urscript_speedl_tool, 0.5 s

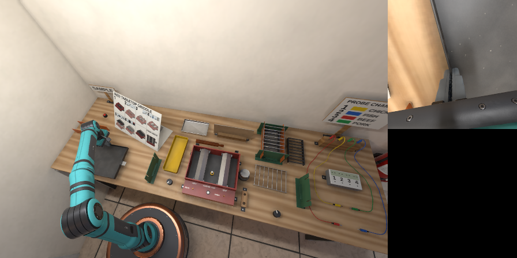R -688 1075 546, 0 100 0, -21 0 -98, 3. Base. Camera 1957, -6 86 52, 100 7 0

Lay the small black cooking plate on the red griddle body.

speedl(in_tool([0.000, 0.013, -0.056, 0.26, 0.00, 0.00]), a=5)
rq_move(254)
set_base([0.000, 0.000, 0.000])
